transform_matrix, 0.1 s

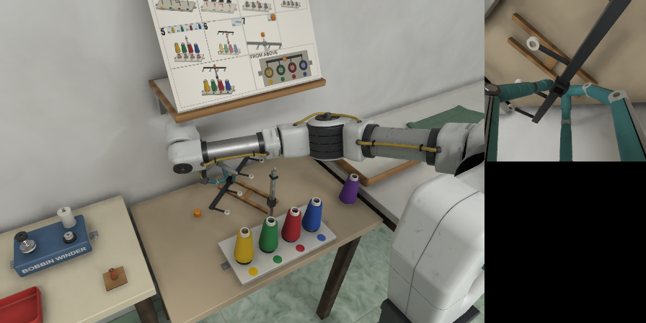R 638 68 87, 15 -52 -84, 84 51 -17, 11, tips 0 -25 198, 4 3 199, -3 4 198. Camera -61 409 787, 68 -38 -63, -48 -88 2
matrix: -0.523 0.840 0.146 0.638 0.681 0.515 -0.521 0.068 -0.513 -0.172 -0.841 0.087; gripper: 0.011; thumb: 0.000 -0.025 0.198; index: 0.004 0.003 0.199; middle: -0.003 0.004 0.198

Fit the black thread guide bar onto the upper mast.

matrix: -0.591 0.792 0.149 0.590 0.536 0.524 -0.662 0.081 -0.603 -0.312 -0.735 0.129; gripper: 0.029; thumb: 0.000 0.000 0.189; index: -0.027 -0.016 0.180; middle: 0.027 -0.015 0.181
